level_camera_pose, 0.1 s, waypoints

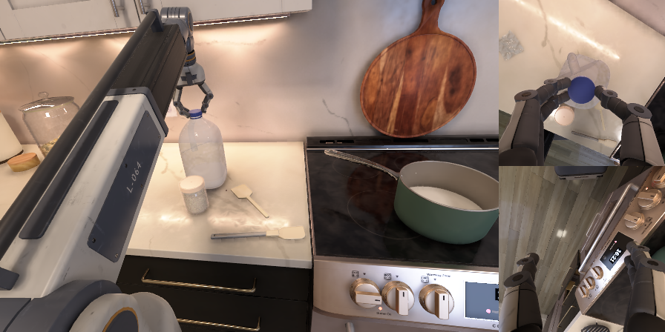R 430 321 134, 0 100 0, -34 0 94, 126, tips 0 -75 146, 12 74 147, -12 74 147. L -189 228 755, -6 97 24, 96 -1 28, 33, tips 0 26 145, 12 -24 146, -12 -24 146. Camera 483, -4 51 86, 100 8 0
R608580283500600500466500594126t500500500i500500500m500500500 L453557439494597524596499528033t500500500i500500500m500500500

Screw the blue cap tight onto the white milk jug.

R607580284 L453560438495597524598500521019t500470486i500524491m500525491
